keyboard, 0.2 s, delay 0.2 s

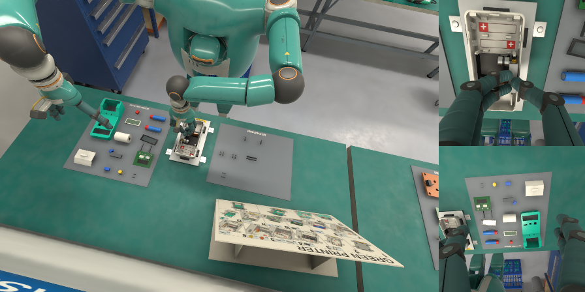R -350 527 342, 0 100 0, -98 0 22, 126, tips 0 -75 146, 12 74 147, -12 74 147. L -83 710 427, 0 100 -1, -98 0 20, 0, tips 0 7 144, 12 -7 146, -12 -7 145. Base. Camera 761, 7 89 46, 100 -8 0

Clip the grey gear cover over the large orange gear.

L> a1
